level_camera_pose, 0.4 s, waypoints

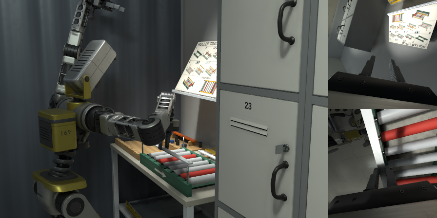R -5 412 1511, -9 99 -5, 90 10 43, 20. L -216 -207 1846, 87 28 -40, 38 13 92, 41. Camera 551, 0 16 99, 100 1 0
R499603628491599495590510543020 L446448711587528460538513592041

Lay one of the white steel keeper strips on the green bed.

R497605627491599495590510543000
